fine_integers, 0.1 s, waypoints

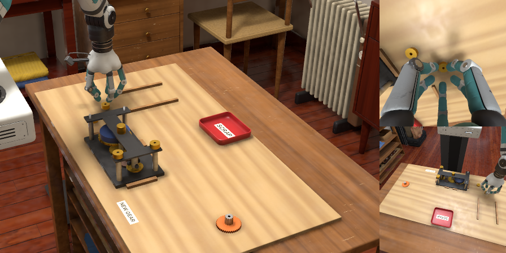R 480 349 820, 0 0 -100, 95 31 0, 36, tips 0 -27 146, 25 -8 146, 15 21 146, -15 21 146, -25 -8 146. Base. Camera -70 -1248 1748, 39 75 -53, 89 -46 1
48045,34897,82039,18475,25397,-47,3627,0,-2720,14560,2492,-822,14593,1490,2073,14594,-1527,2064,14577,-2521,-801,14612,0,0,0

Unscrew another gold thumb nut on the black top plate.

47937,30339,86564,25461,18393,-68,2729,0,-2502,14500,2201,-705,14519,1344,1789,14504,-1301,1835,14464,-2130,-690,14495,-12,-15,0
